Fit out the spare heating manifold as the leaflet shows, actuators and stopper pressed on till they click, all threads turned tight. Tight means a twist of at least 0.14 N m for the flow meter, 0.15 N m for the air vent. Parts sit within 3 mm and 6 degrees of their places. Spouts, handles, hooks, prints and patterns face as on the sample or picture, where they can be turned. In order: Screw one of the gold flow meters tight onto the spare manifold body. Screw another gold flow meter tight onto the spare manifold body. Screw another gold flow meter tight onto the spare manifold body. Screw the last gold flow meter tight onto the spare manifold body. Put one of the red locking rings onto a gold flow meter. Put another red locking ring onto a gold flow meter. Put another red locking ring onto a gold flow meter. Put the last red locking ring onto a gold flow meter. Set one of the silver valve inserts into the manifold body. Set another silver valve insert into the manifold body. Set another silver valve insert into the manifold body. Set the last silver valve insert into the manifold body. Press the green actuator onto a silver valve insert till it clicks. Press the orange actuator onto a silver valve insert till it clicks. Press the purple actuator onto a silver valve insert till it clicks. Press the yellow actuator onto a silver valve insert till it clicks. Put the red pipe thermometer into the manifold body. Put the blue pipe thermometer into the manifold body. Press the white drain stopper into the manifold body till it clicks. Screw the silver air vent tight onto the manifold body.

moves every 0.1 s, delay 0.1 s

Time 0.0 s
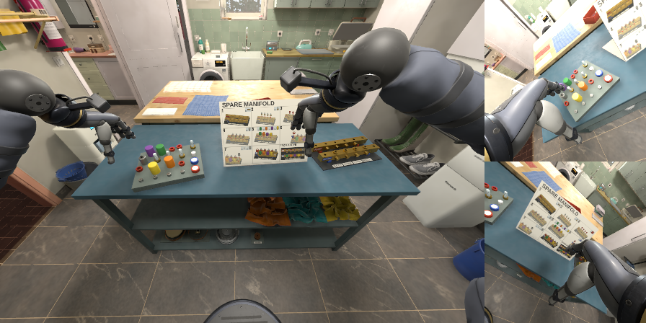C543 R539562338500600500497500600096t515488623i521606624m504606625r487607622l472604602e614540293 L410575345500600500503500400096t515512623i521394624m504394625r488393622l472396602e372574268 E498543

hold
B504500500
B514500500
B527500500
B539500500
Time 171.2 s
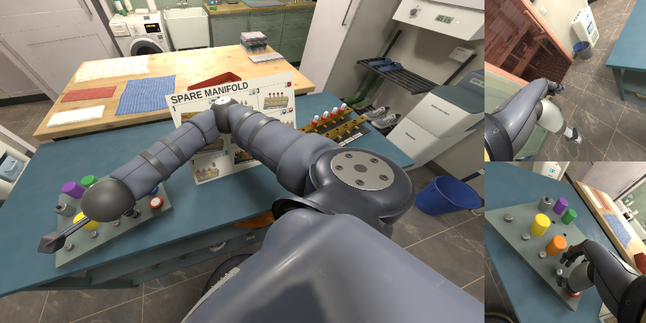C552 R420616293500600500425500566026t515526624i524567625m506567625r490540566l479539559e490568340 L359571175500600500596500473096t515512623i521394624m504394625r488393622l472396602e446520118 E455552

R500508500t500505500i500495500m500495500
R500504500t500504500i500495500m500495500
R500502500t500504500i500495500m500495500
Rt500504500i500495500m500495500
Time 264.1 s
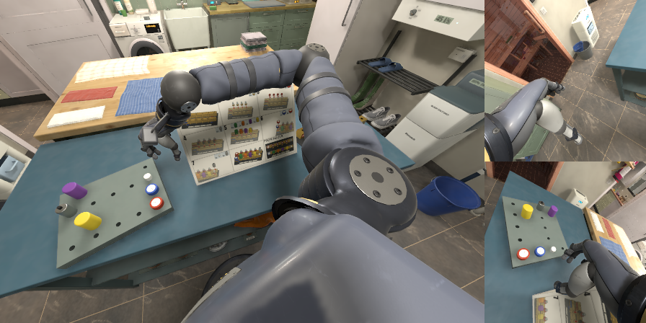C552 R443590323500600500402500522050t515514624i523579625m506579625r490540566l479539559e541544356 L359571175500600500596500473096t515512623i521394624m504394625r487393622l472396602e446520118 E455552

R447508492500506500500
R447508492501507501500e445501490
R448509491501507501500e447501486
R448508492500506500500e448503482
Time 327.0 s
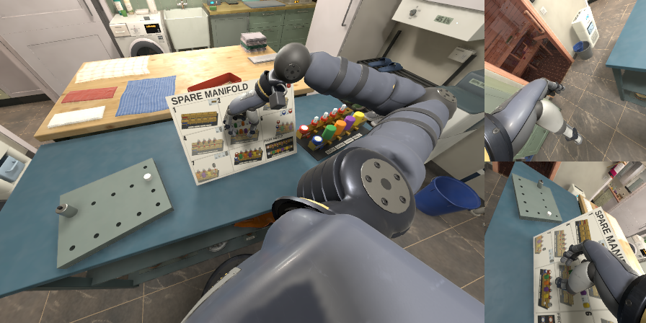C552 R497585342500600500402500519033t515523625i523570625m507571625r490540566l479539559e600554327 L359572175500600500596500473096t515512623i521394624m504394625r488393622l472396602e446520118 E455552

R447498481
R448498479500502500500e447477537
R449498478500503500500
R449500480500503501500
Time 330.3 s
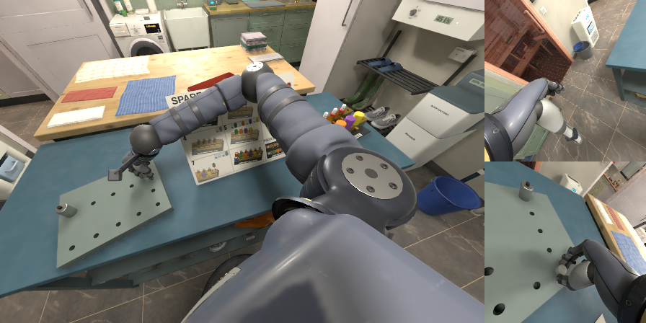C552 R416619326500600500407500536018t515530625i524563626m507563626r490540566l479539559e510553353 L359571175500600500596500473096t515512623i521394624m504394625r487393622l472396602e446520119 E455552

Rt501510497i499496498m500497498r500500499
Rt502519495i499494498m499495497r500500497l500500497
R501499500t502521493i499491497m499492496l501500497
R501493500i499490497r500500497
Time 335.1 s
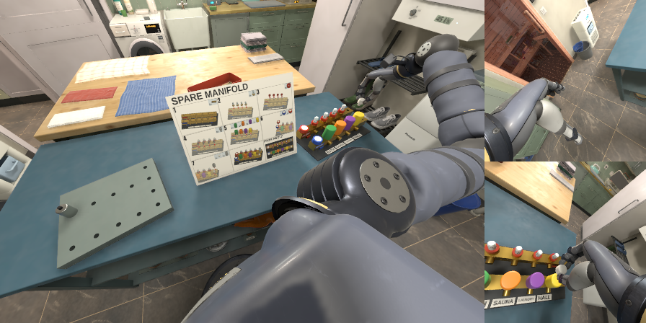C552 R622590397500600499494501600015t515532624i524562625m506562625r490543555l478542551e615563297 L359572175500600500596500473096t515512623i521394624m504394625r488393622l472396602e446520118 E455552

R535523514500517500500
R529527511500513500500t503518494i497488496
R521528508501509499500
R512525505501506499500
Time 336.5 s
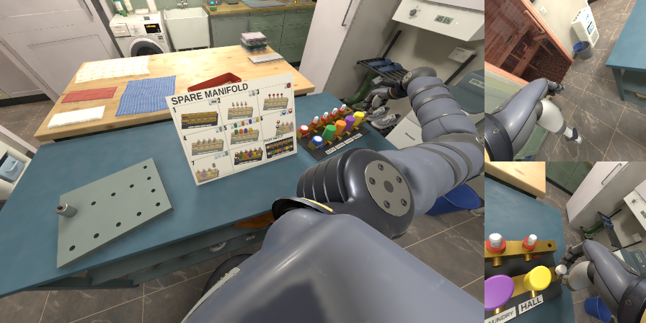C552 R639610403500600500520500598015t516532624i523562625m506561625r490543555l478542551e612566304 L359572175500600500596500473096t515512623i521394624m504394625r488393622l472396602e446520118 E455552

R501503498i498484494
R500504500i497484494
R500506500
R500506500
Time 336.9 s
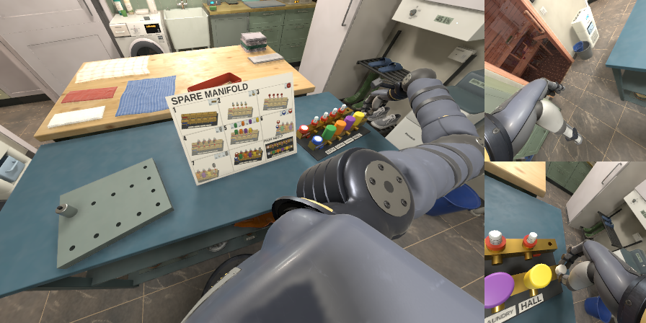C552 R639611403500600500520500598014t516532624i524562625m507561625r490543555l478542551e612566303 L359572175500600500596500473096t515512623i521394624m504394625r487393622l472396602e446520118 E455552

R500504500
hold
hold
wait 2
R500503500t503531487i497482493m499486494
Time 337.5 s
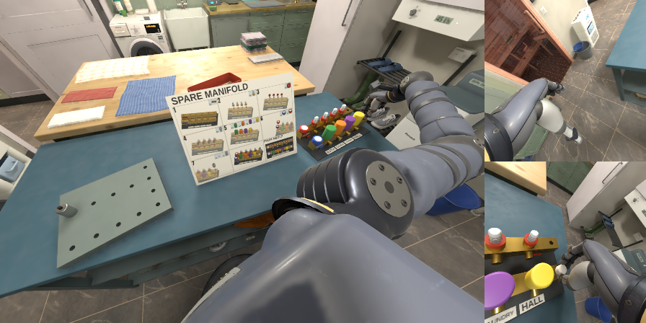C552 R639613403500600500520500598015t516532624i523562625m507561625r490543555l478542551e612567303 L359572175500600500596500473096t515512623i521394624m504394625r487393622l472396602e446520118 E455552

R500507499t504532486i497481493
R499508499
R499511498
R500514499499500500500m499485493
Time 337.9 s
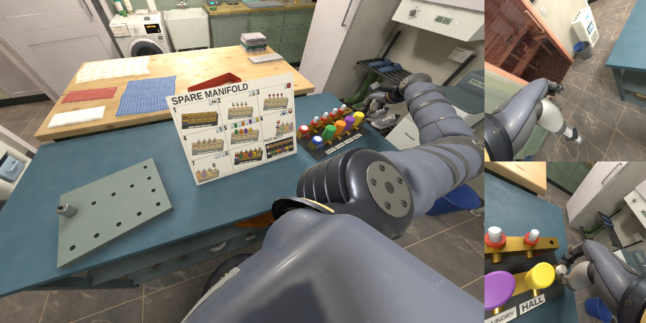C552 R639614403500600501520499598014t516533624i523562625m507561625r490543555l478542551e612567303 L359572175500600500596500473096t515512623i521394624m504394625r488393622l472396602e446520119 E455552

R500517498t504532485i498483493
R500520498
R499522499
R499522499 L502498504
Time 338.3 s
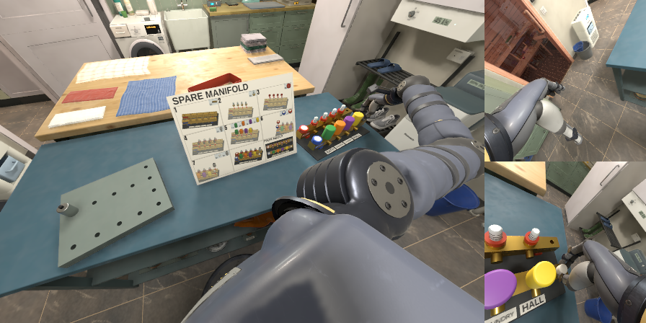C552 R639615404500600502520498598014t515534624i524562625m507563625r490543555l478542551e612568304 L359572175500600500596500473096t515512623i521394624m504394625r487393622l472396602e446520120 E455552

R500521499
R500514500
R500507501 L502497505
R500501501
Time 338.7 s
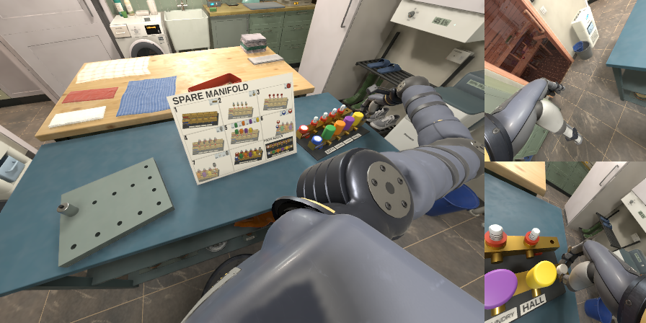C552 R639615404501600502520497598014t514534623i524562625m507563625r490543555l478542551e613568304 L359573175500600500596500473096t515512623i521394624m504394625r487393622l472396602e446520120 E455552

R499496501
R500496501 L500499502
R499496501
hold
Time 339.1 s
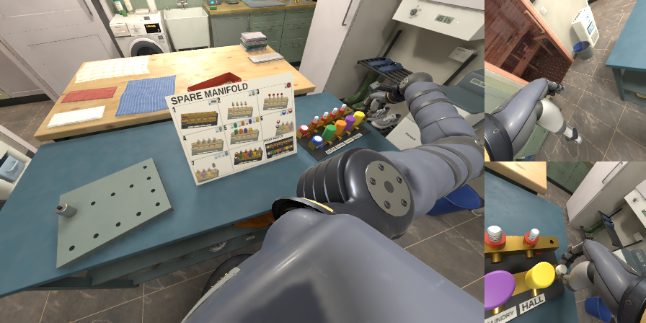C552 R639614402500600500520500598014t515533624i524562625m508562625r490543555l478542551e612567302 L358571175499600500596500473096t515512623i521394624m504394625r488393622l472396602e445520118 E455552

hold
R498498501t503525490i498487496m498488495
R499499501t501509498i499496499m499496499 L499501499
R499499500t500499500i500501500m500501500
R499499500t500498500i500502500m501503500
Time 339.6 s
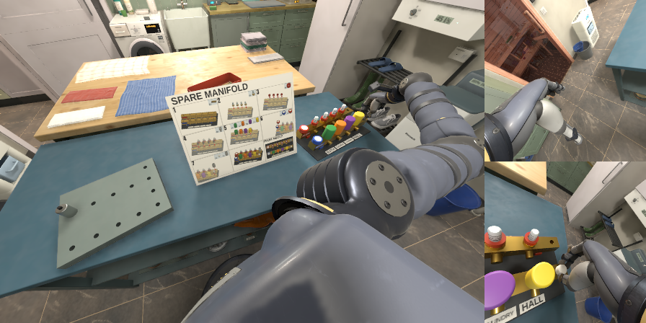C552 R639614403500600500520500598015t515533624i525562625m507562625r490543555l478542551e612567303 L359571175500600500596500473096t515512623i521394624m504394625r488393622l472396602e445520118 E455552

Rt500498500i500503500m501504500
Rt500497500i500504500m501504500
Rt501493500i500506500m500506500r500498504l501498503
Ri499504500m499504500r500499503l500499503
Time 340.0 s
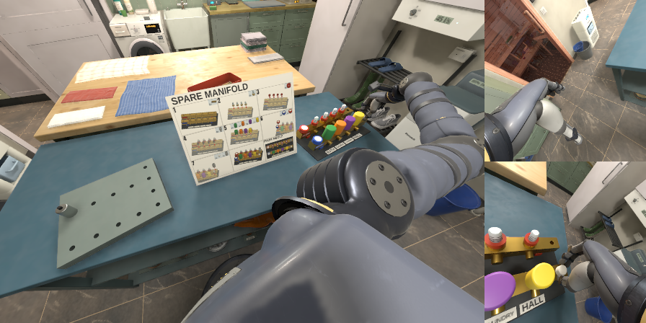C552 R639614403500600500520500598022t514529624i524566625m508566625r490543555l478542551e612567303 L359572175500600500596500473096t515512623i521394624m504394625r488393622l472396602e446520118 E455552

R501500500t500496500r500498506l500498505
R501495500t500499500i500501500m499501500r500499504l500499503
R500488500i500501500
R497477498m499500500r500500502l501500502
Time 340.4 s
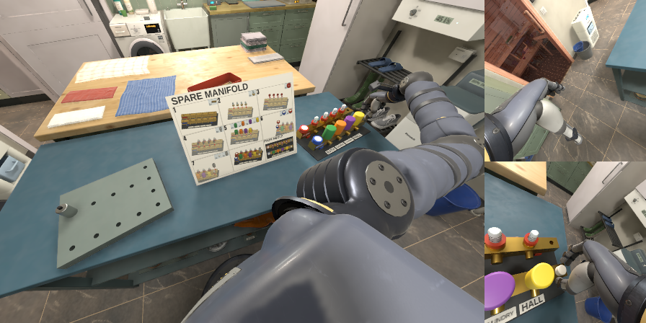C552 R639614403500600500520500598032t515523624i524570625m507570626r490541561l478540555e612567303 L359572175500600500596500473096t515512623i521394624m504394625r487393622l472396602e446520118 E455552

R493469496500499500500t500498500i500503500m499502500r500500502e502496496
R482465492500496500500t500496500i500504500m500504500r500500502e504496490
R470464487500493500500r500500502l500500502
R461469482500491500500t500498500r500500502
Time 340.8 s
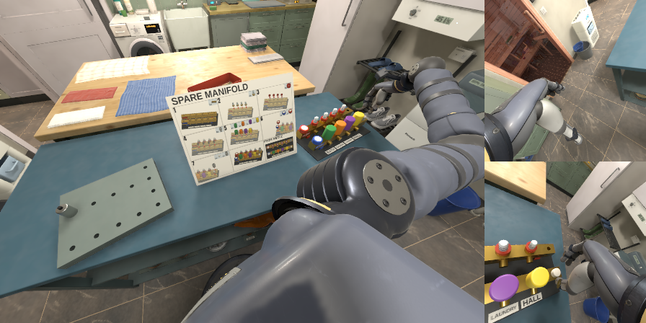C552 R637603402500600500518500598035t515522624i524572625m506572626r490540564l479540558e613565301 L359572175500600500596500473096t515512623i521394624m504394625r487393622l472396602e446520118 E455552

R455476480500490500500
R451482479499490501500
R450486478499489501500e503503484
R450489478500488501500e502505486
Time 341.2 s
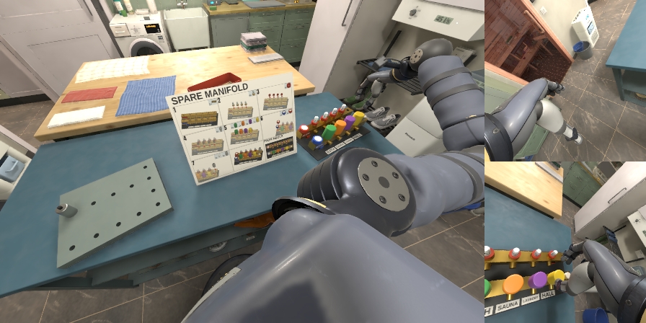C552 R617589393501600500503500600040t515519624i524574625m507575626r490540566l478540559e616563292 L359572175500600500596500473096t515512623i521394624m504394625r488393622l472396602e446520119 E455552

R449491478500488501500e501505489
R449492477499489501500e501503491
R449491477499488500500e501502493
R449491478499488500500e500501499
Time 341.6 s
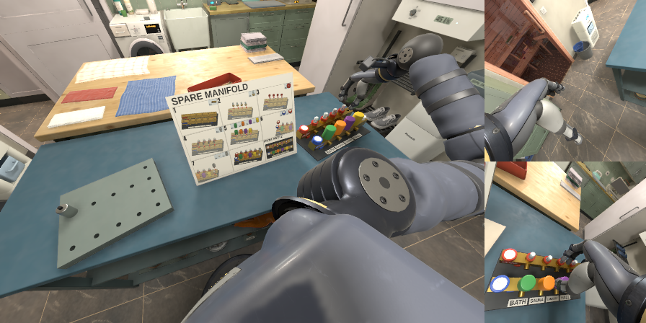C552 R595585383500600501486499599040t515519624i524574625m507575626r490540566l478540559e617565287 L359572175500600500596500473096t515512623i521394624m504394625r488393622l472396602e446520118 E455552

R449490479499488501500e500500502
R448491480499488501500e500499505
R448491481500488501500e498498511
R448491483500488501500e498496515
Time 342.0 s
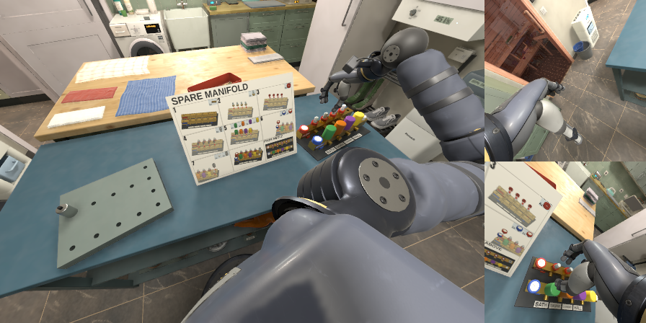C552 R573581374501600500469500595040t515519624i524574625m507575626r490540566l478540559e617565287 L359572175500600500596500473096t515512623i521394624m504394625r488393622l472396602e446520118 E455552

R447491484499487501500e497495521
R447491484499488500500e495494526
R448491484500488500500e494493527
R448492484500488501500e491490530
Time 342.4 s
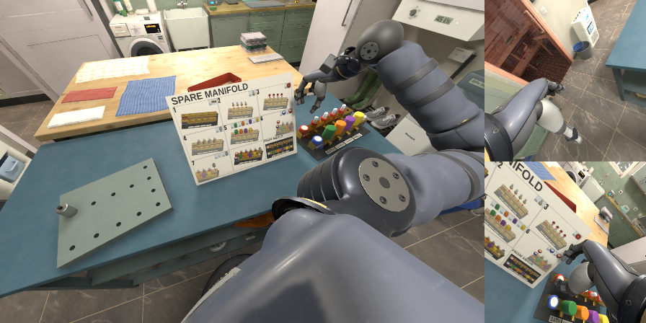C552 R550577366501600500452500588040t515519624i524574625m507575626r490540566l478540559e615563296 L359572175500600500596500473096t515512623i521394624m504394625r487393622l472396602e446520118 E455552

R447492483499488501500e488489535
R447493483499489500500e485489539
R448493483500489500500e481488540
R448494482500489501500e477488540
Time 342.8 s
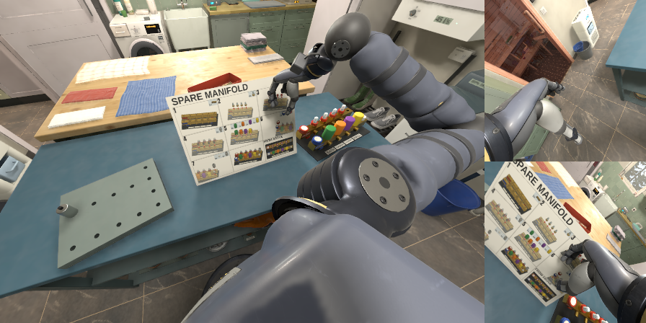C552 R527573359500600500438500578040t515519624i524574625m507575626r490540566l478540559e610558311 L359572175500600500596500473096t515512623i521394624m504394625r488393622l472396602e446520118 E455552

R448494482500489501500
R448496481500490500500
R448497480500490500500
R449499479500491501500
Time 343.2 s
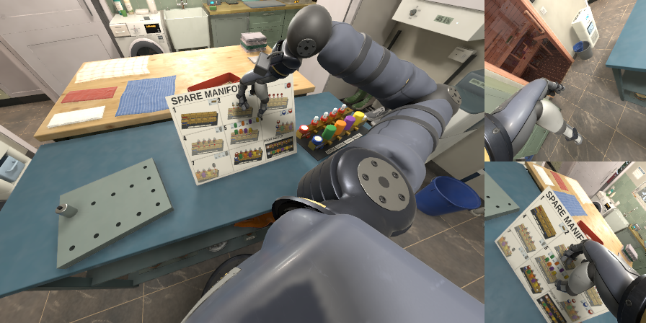C552 R505571351501600500426500567040t515519624i524574625m507575626r490540566l478540559e598551329 L359572175500600500596500473096t515512623i521394624m504394625r488393622l472396602e446520118 E455552

R449502478500492501500
R450504477500494500500
R450506477500495500500e448487530
R450508477500496501500e446486524
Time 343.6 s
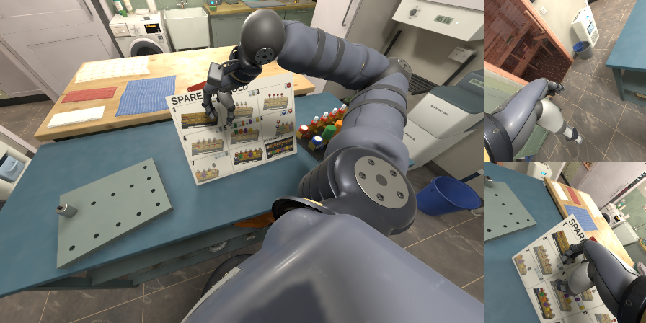C552 R483571341501600500418500558040t515519624i524574625m507575626r490540566l478540559e578546345 L359572175500600500596500473096t515512623i521394624m504394625r488393622l472396602e446520118 E455552

R450510477
R451512478500499500500
R451512478500499500500
R451513479
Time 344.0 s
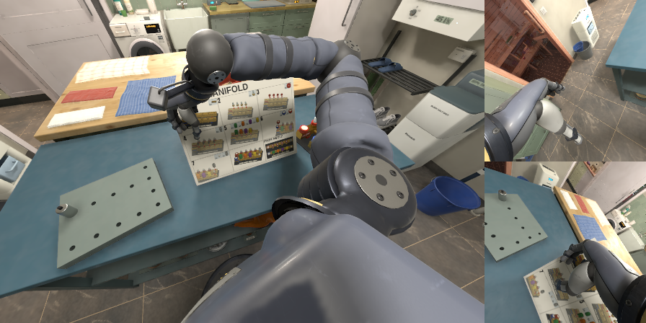C552 R461576332501600500416500555040t515519624i524574625m507575626r490540566l478540559e553541355 L359572175500600500596500473096t515512623i521394624m504394625r487393622l472396602e446520118 E455552

R450514480e442498502
R450514481500499501500e444498497
R450514480
R450514480
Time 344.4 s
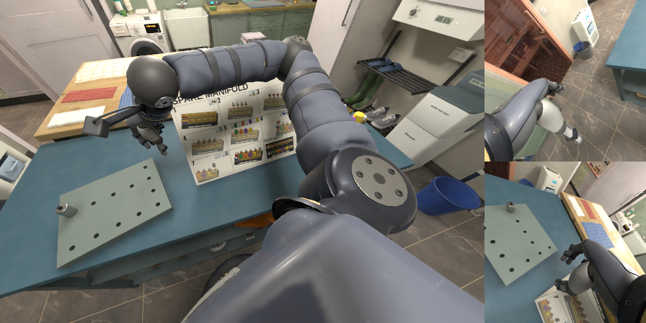C552 R439582323501600500416500554040t515519624i524574625m507575626r490540566l478540559e527540356 L359572175500600500596500473096t515512623i521394624m504394625r488393622l472396602e446520118 E455552

R451515481
R451515481e451505483
R451514481e452505479
R450514481e455507477
